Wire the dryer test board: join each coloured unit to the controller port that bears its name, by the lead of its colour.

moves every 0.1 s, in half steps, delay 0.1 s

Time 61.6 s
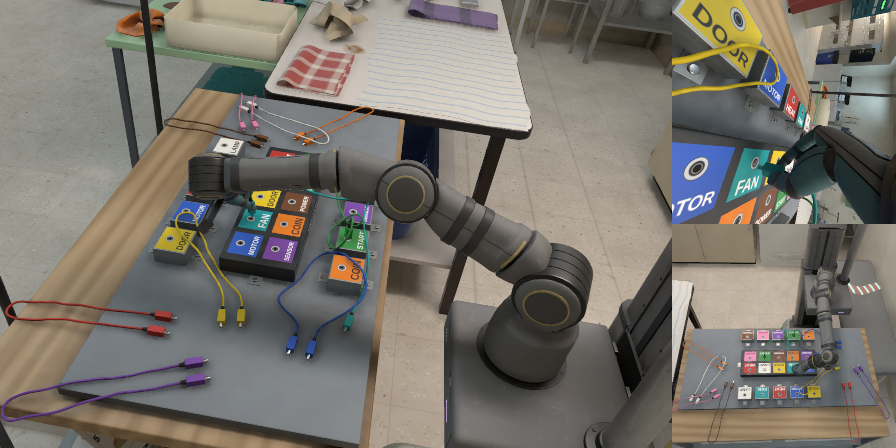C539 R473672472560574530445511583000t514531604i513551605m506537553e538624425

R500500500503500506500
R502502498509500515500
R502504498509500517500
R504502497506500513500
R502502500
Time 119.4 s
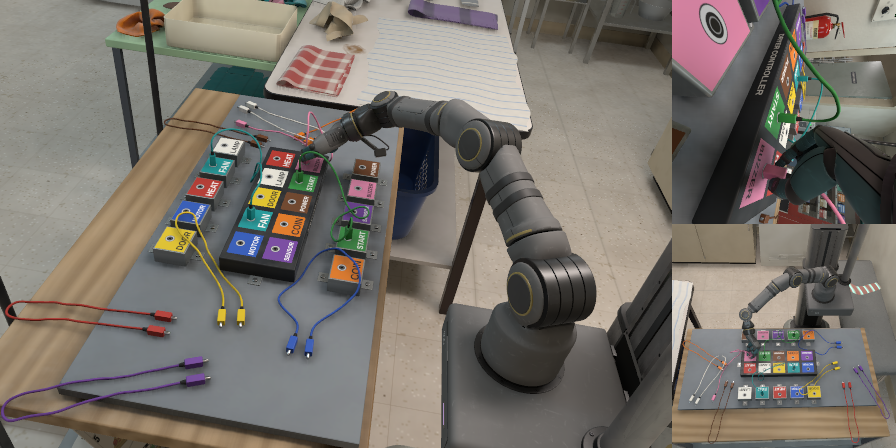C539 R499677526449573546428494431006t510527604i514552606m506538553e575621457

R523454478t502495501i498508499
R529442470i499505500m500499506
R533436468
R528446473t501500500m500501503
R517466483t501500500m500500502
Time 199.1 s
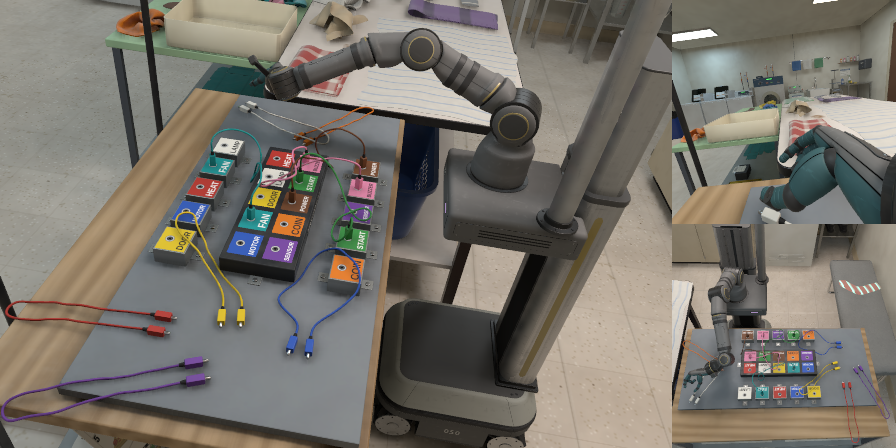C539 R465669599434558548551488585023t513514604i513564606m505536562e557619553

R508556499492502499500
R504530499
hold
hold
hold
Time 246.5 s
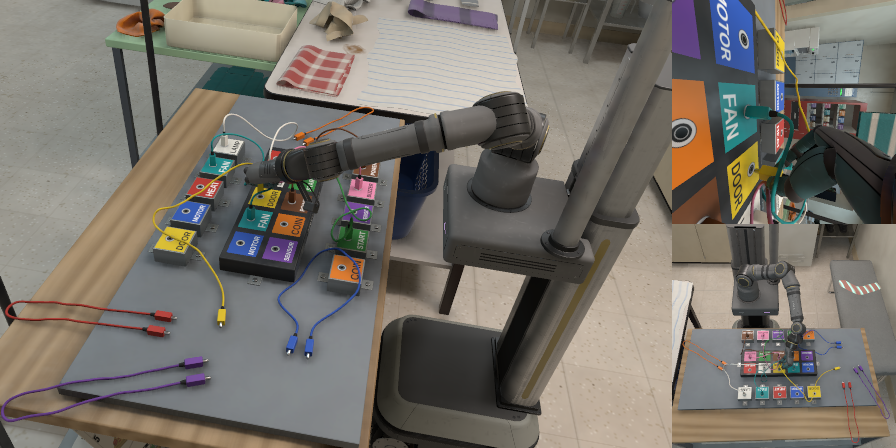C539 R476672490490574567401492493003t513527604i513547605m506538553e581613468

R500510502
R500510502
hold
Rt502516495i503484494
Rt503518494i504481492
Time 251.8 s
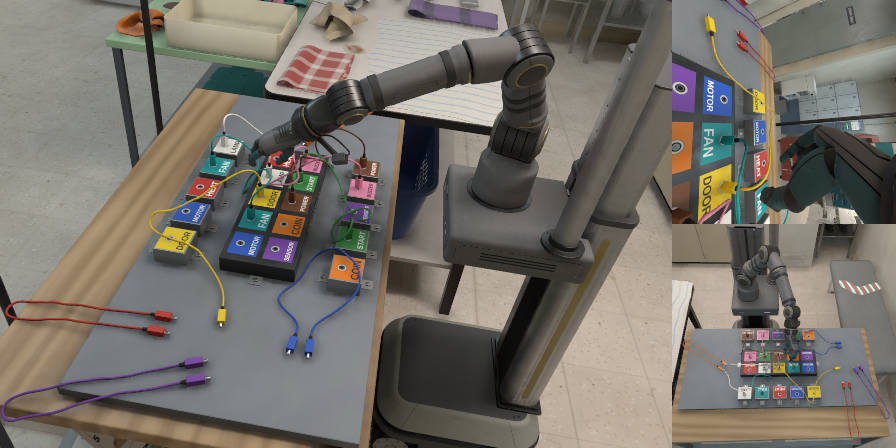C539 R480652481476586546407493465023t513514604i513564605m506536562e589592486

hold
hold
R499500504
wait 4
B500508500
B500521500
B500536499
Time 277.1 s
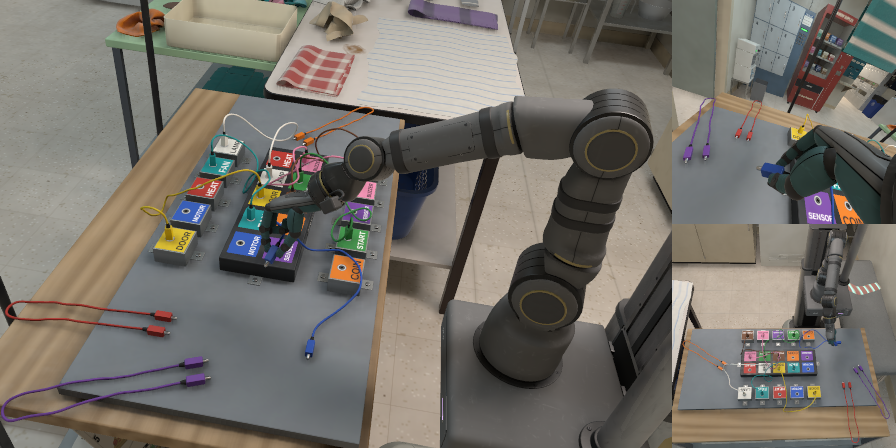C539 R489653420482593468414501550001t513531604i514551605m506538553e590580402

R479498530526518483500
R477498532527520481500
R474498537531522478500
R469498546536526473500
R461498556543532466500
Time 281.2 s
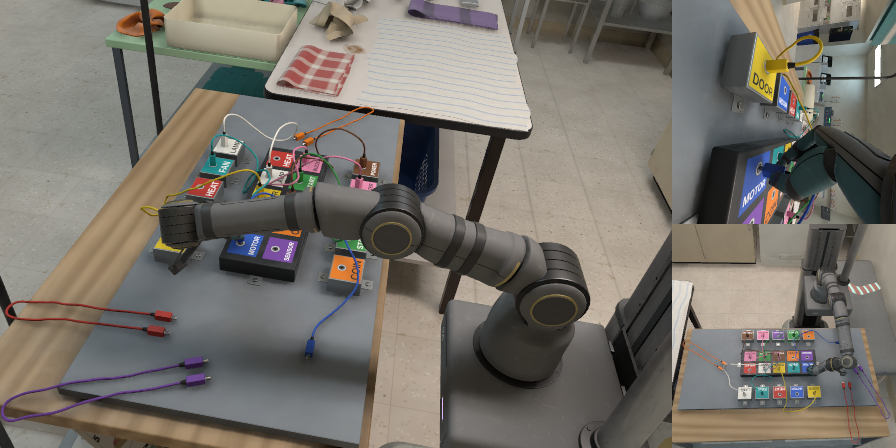C539 R469675453560573531459495591000t512532603i513551605m506538552e531626409

R503518495500488498500
R501518496500478498500
R503520495498470498500
R506520497498466500500
R508520497498462498500
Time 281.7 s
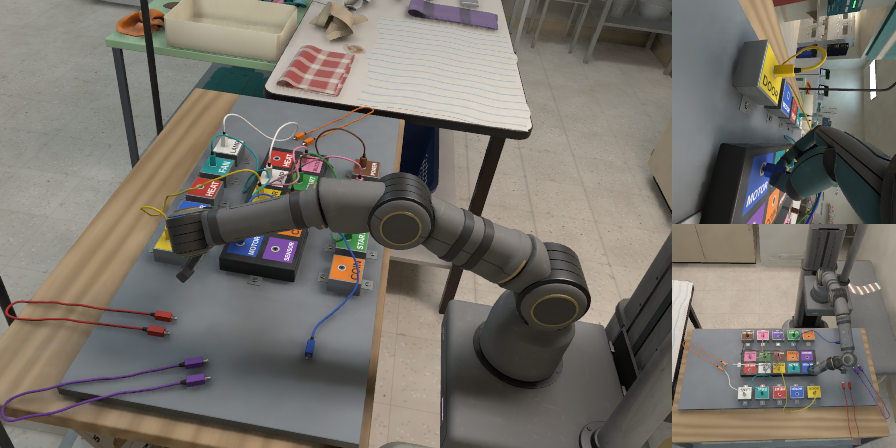C539 R469676452557573539448495586000t512532603i513551605m506538552e533620409

R508516497498460498500
R506512497498466498500
R502506500
R500502500
hold
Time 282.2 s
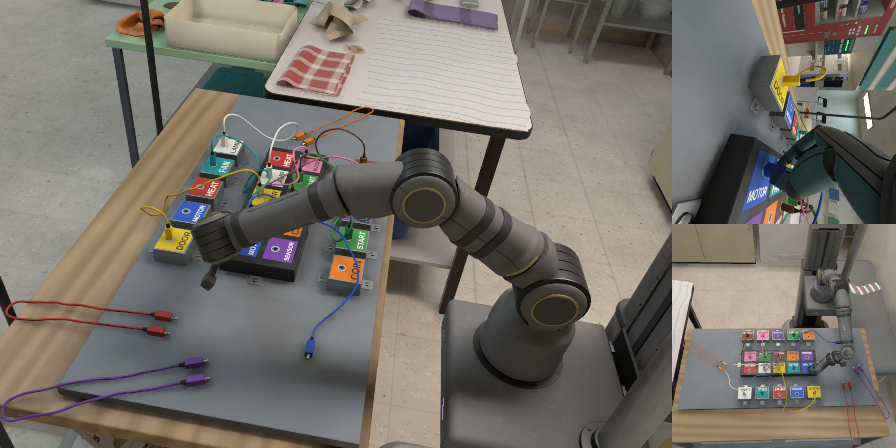C539 R470676453547573550431495573000t513533603i513552605m506538552e539610408

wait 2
R498500500t502513495i503484494
R498498500t499500500i500499500
Rt500499500i500501500
R500496500t500499500i500501500
R497490496t500499500i500501500
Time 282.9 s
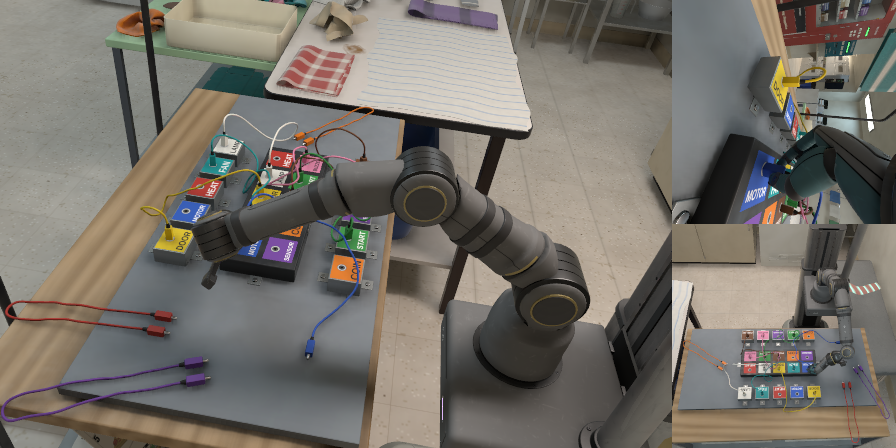C539 R470676452547573550431495572002t513531603i513553606m506538552e539609408

R493482493t500498500i500502500
R483464483t500492500i500505499m500499504
R475448474t500492501i500505500m500500505
R470438469i500503500m500500505
R472438470i500499500m500500505
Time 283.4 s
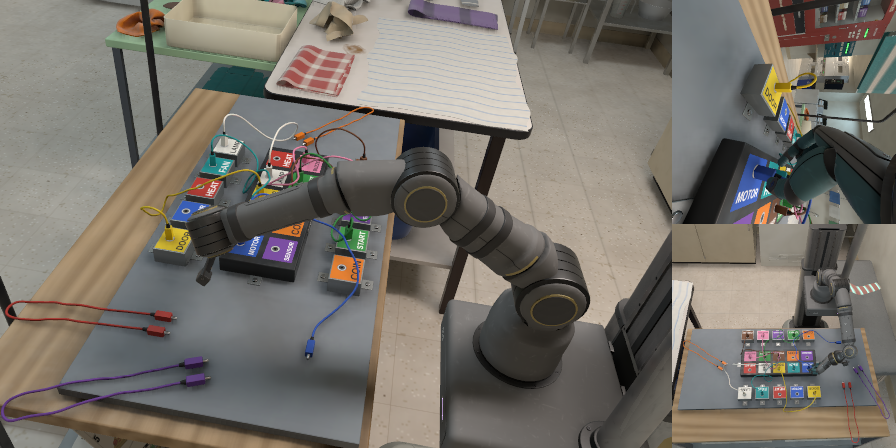C539 R468671450547573550431495572011t513524604i513558605m506537556e539609407

R480456479t500498500m500500504
Ri500499500m500499503
R497492496m500500502
hold
hold
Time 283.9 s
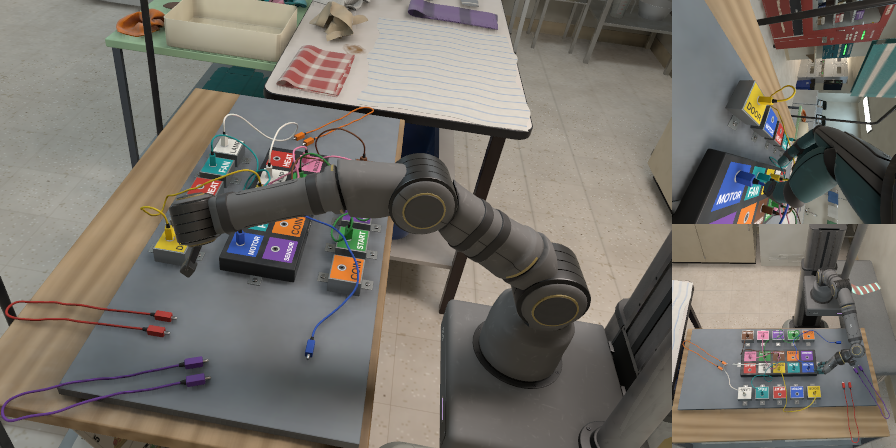C539 R464663446547573550431496572014t513521604i513558605m506536561e538610406

R504474501496500499500t500496500i500503500
R512450500491498495500t500494500i500506500
R540436497473496486500
R569440490455492477500
R590452482438486472500
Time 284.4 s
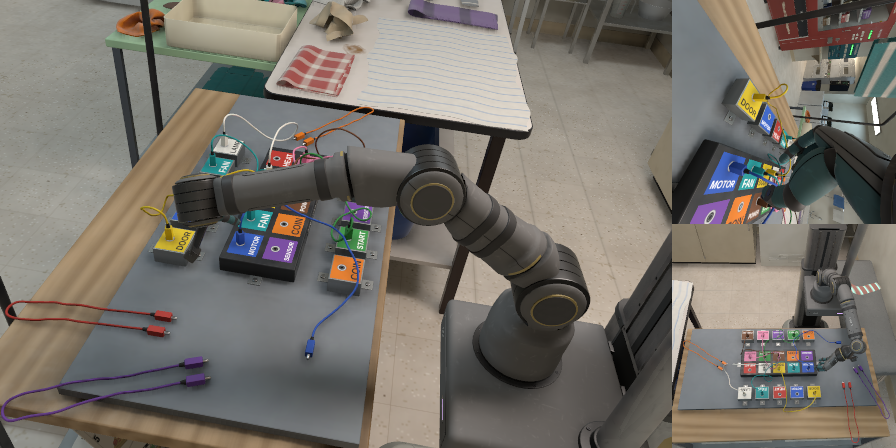C539 R467656445549575545430504571022t513516604i513564605m506537562e540607406

R600464470430482474500
R601476460427480478500e586434540
R599486450426478484500
R596492443425478491500
R590498435424478495500
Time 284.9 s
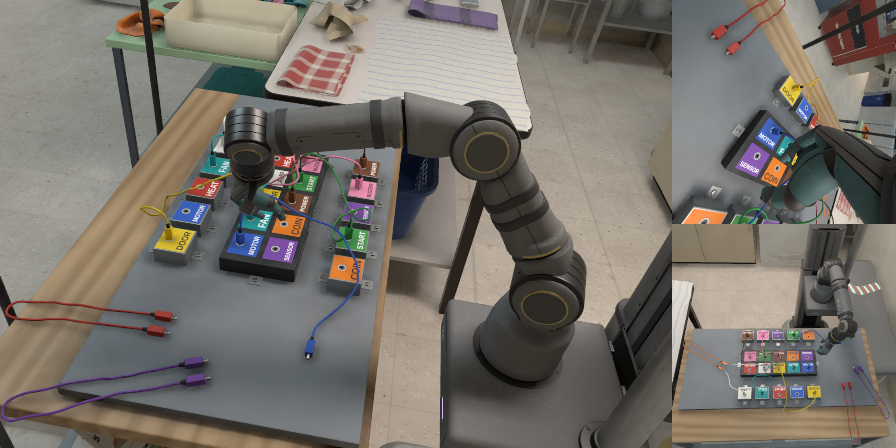C539 R487651438558580515425545549023t513515604i513564605m506537562e556593414

R581502431425478501500
R573506428424480509500
R563508428424482517500
R555508430425486523500
R543508434426492529500
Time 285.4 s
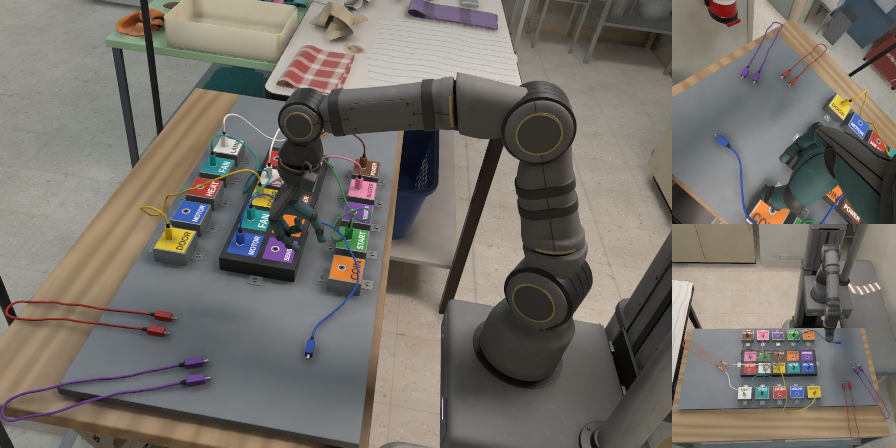C539 R503652422555582481418557510023t513515604i513564605m506537562e572584414

R532510440429498533500
R521514448432504538500
R510520456434510542500
R500532467439518547500
R495546481444524548500
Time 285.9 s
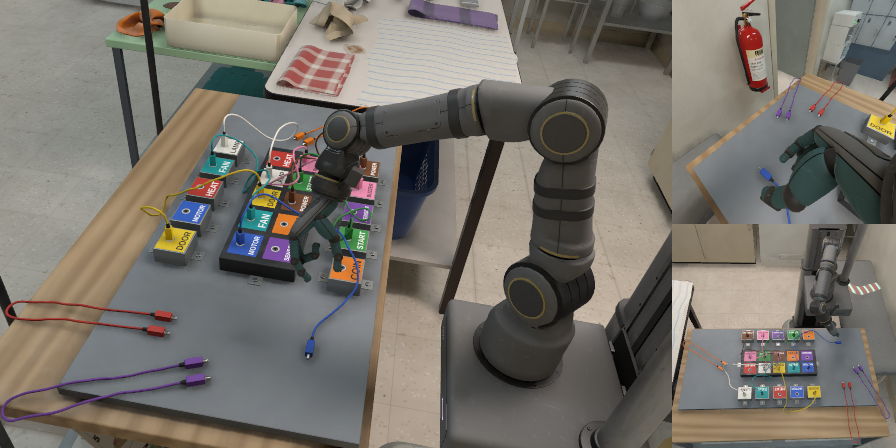C539 R508654409535575443407534487023t513515604i513564605m506537562e581582411

R491564495454532551500
R490580510466538547500
R495592515480536536500
R500594514492530522500
R506582509
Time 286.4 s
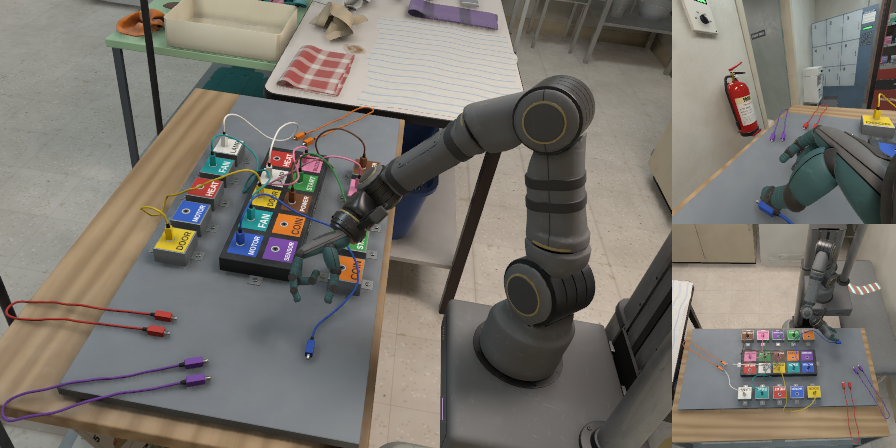C539 R505668408499561421400501503023t513515604i513564605m506537562e579584419

R509564503
R506540501502502500500
hold
hold
hold
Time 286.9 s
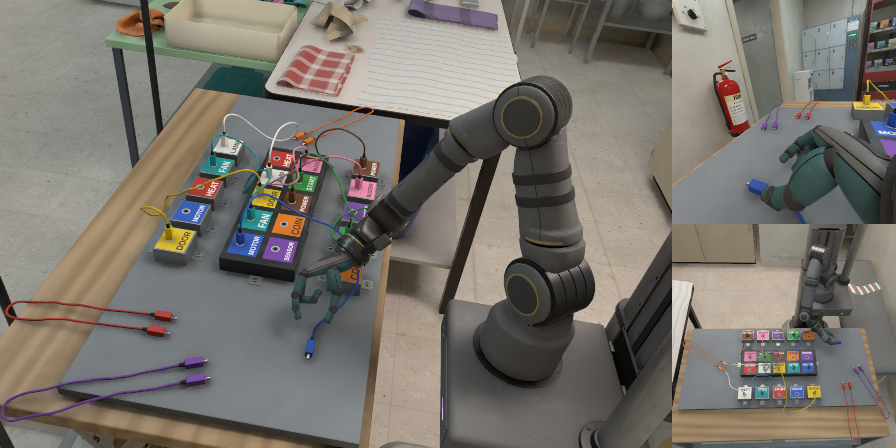C539 R506679409493561421400499508023t513515604i513564605m506537562e576588427

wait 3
R499518482500506498500t500505500i500495500
R498534466500510498500
R499546458500510498500t500505500i500495500
R500544464502508498500t500504500i500495500
R500534476t500503500i500495500e488518522
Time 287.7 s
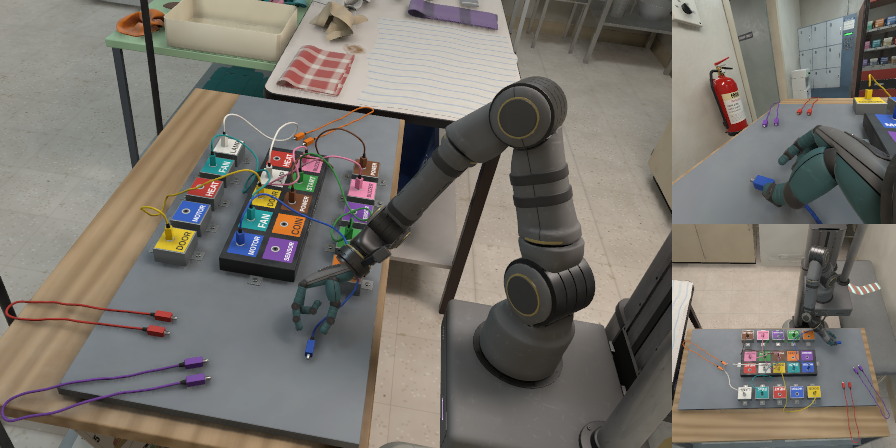C539 R506683405490561422401500512016t513520604i513560605m506537562e574589429

R500524488t500503500i500495500
R499512496t500503500i500495500
Rt500504500i500495500
Ri501495500
Rt500504500i501494500
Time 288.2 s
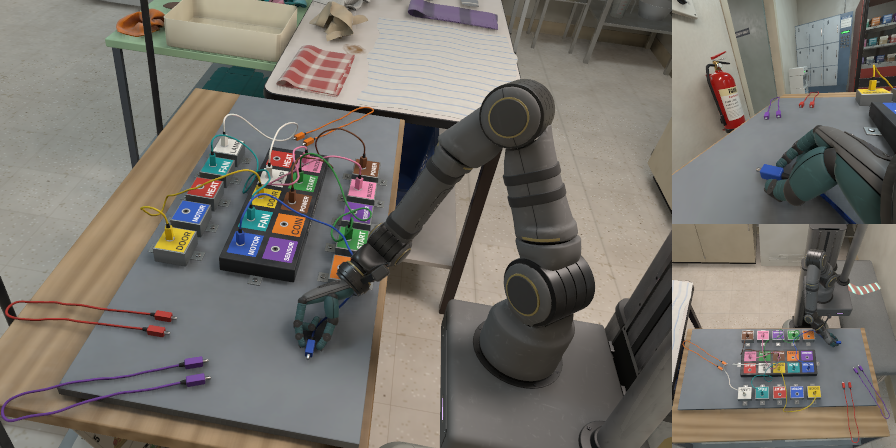C539 R506687402489562422401500514008t513524604i513553606m506537562e572591432

Rt500504500i501494500
Rt499502500i500497500
Rt500507498i501492497
Rt501515495i503484493m500500497
R498484500t502522491i504479489
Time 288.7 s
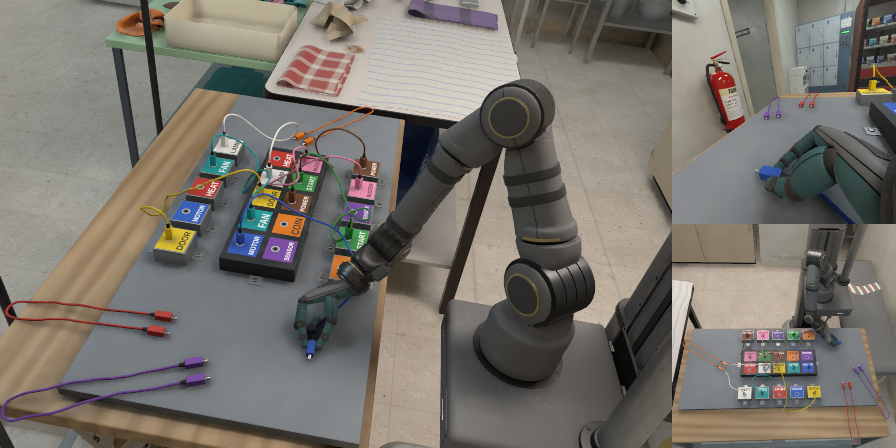C539 R506687402489562422401500514004t513526605i514548606m506537562e572591432

R496456501t501515495i502487494
R490414504502500500500t501512496i500490496m500500497
R483376509506500499500
R474348515512498498500t502512496i500487495m500500497
R467334518516498499500t503515495i502485493
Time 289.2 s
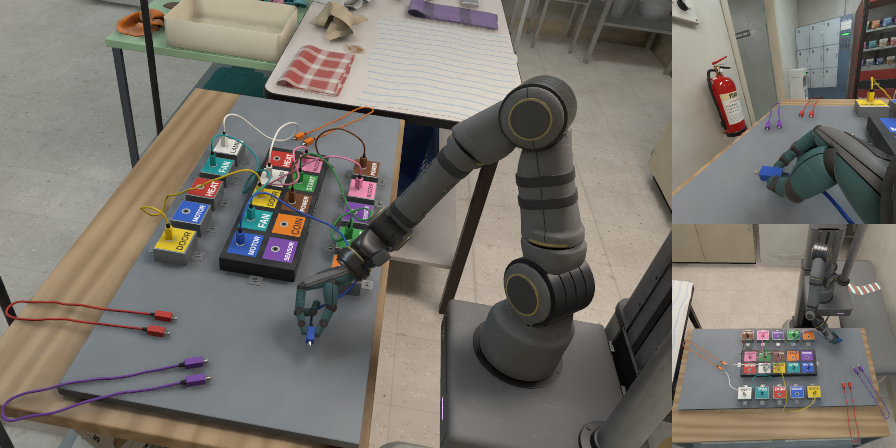C539 R505677402489563423401500514003t512527604i514548605m506537557e578585422

R459330519522498498500t503517494i503482492m500500498
R453332522526498497500t503520492i503480490m500500498
R446334528532496494500t503523491i503478489m500500498
R438338531535496494500t504525489i503476487m500501498
R435352534540496495500i503476487
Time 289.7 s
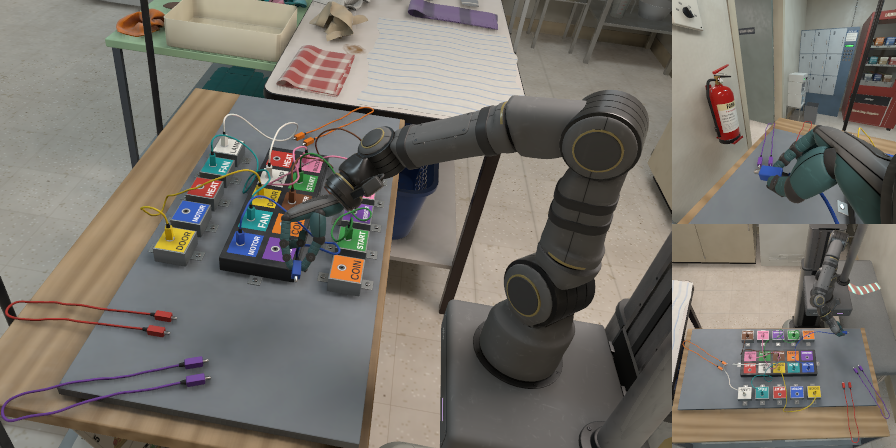C539 R497644407492575434401500512002t512528604i515547605m506537554e589580401

R435376534540498497500
R442408530536498498500t505524489
R454438526528498499500
R469464518518498499500
R482482511510500500500
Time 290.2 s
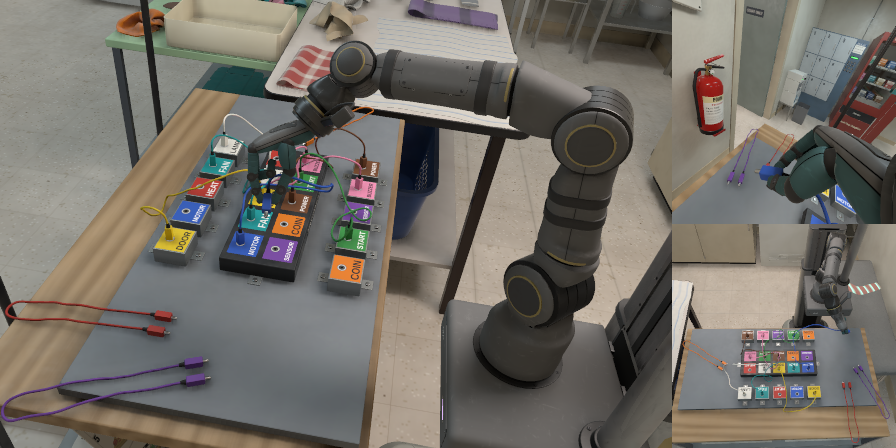C539 R485621413496589455400500509002t513528604i514547605m506538553e585581405

Rt504518493i503482492
Rt502510497i501489496
hold
Ri502489496
hold
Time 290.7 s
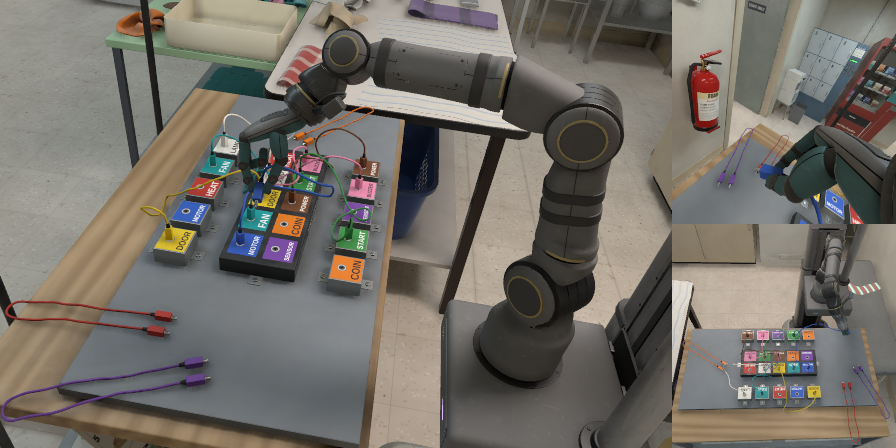C539 R483618415496591459400500509003t514527604i513548605m506538553e584581407

hold
B500498500
B500489500
B499474501
R501500508 B498459501
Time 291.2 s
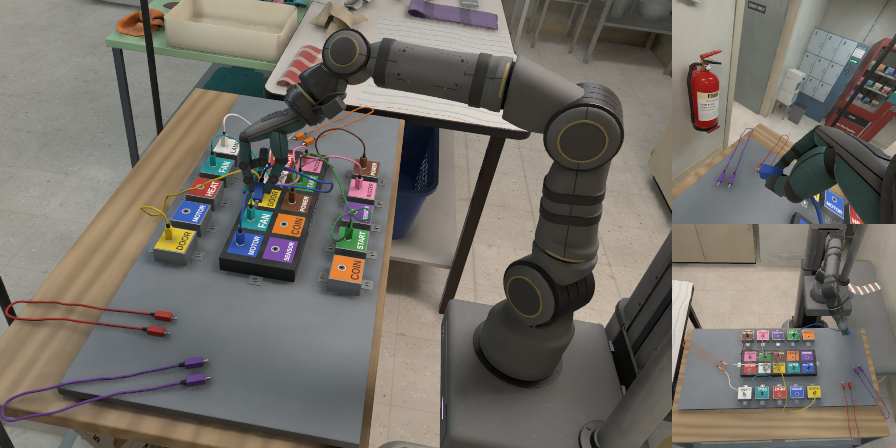C539 R483618415496591459400500509003t514527604i514548605m506538553e584581408

B498449501
B498446502
B498450502
B498461501
B499477500
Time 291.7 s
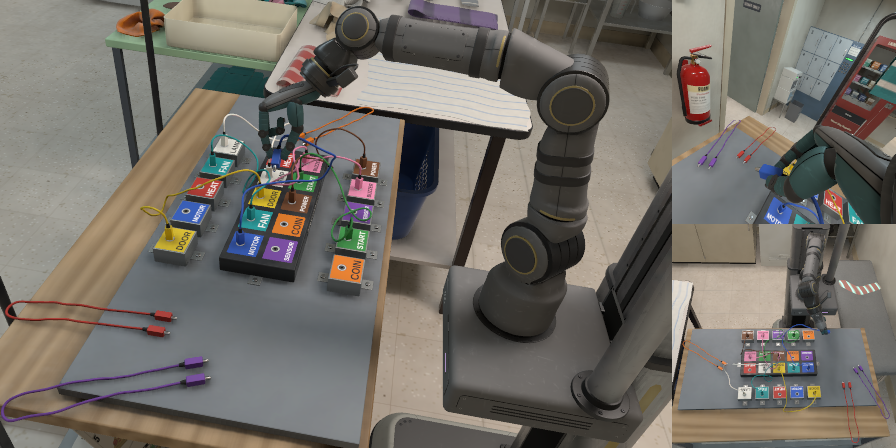C539 R488618440496591459400500509003t514527604i514548605m506538553e589581432

hold
hold
hold
hold
hold
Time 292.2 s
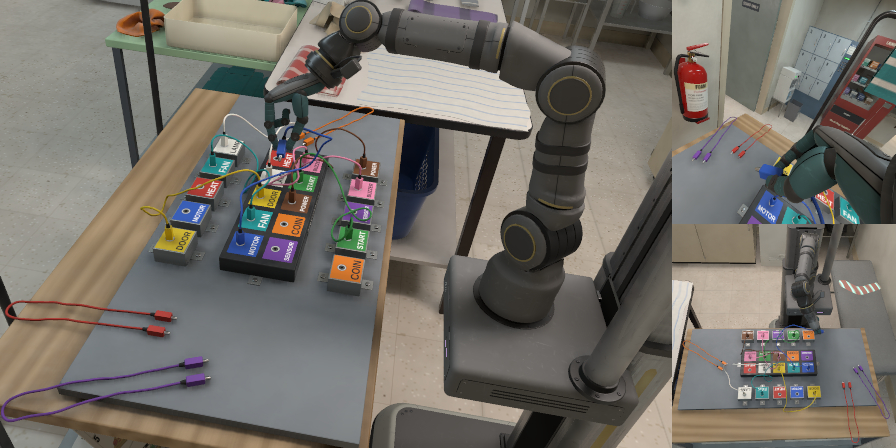C539 R489618445496591459400500509003t514527604i514548605m506538553e590581437

hold
hold
hold
Rt500511497
hold
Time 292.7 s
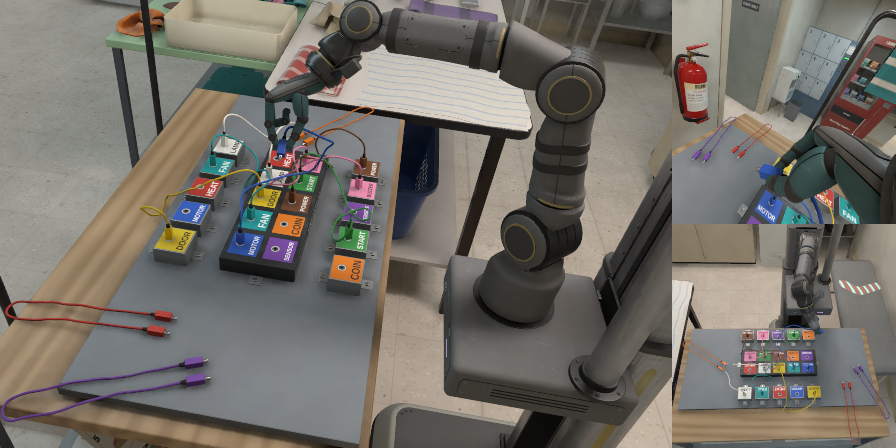C539 R489618445496591459400500509003t514527604i514548605m506538553e590581437

hold
R485494509510498498500
R469490518520498499500
R444488528536496498500
R425492537549496500500
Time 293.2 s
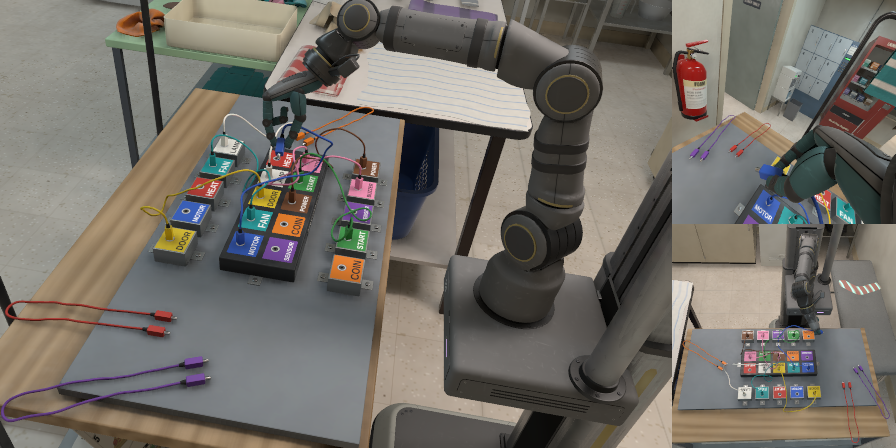C539 R487618446497593463400500508003t514527604i514548605m506538553e589581439

R410496544559494500500t500514495i502486494
R401498550565494501500t501517494i503483493
R396498553569494500500t501519492i503481491
R392500555573492501500t502521491i504479490
R390502556575492501500t502523490i504477488
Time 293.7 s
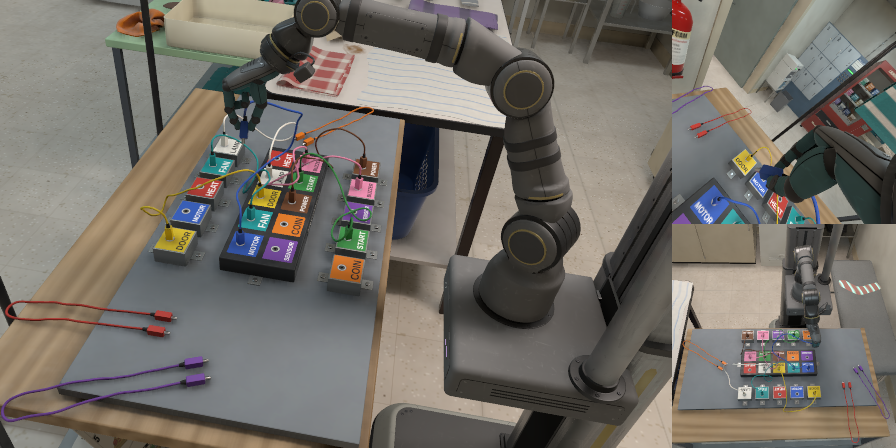C539 R470617456499600500400499503003t513528604i514547605m506538553e573587447

R390504556576492503500t504524490i503475487
R394518555576492505500
R398536554574492505500
R415574545562492505500
R435610534547494504500
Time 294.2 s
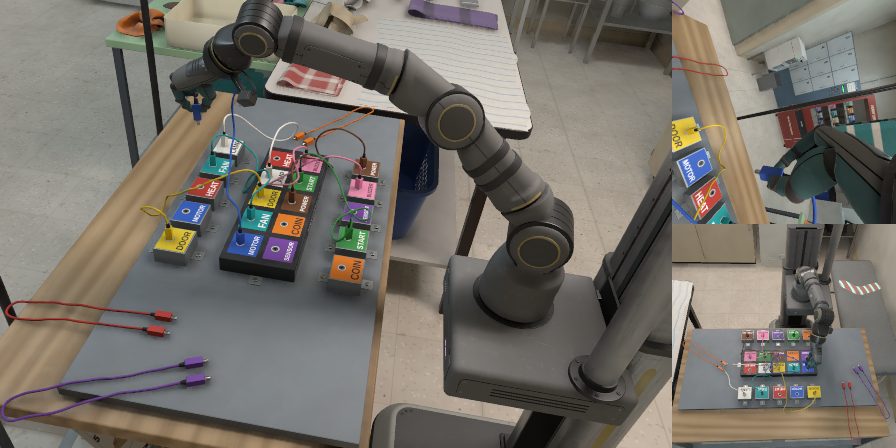C539 R449619469496587549400497497002t512528604i514547605m506538553e551602444

R461638521529496503500
R482652513
R495658507
R501656504t504522491i504479490
R502642502t504519492i504481491
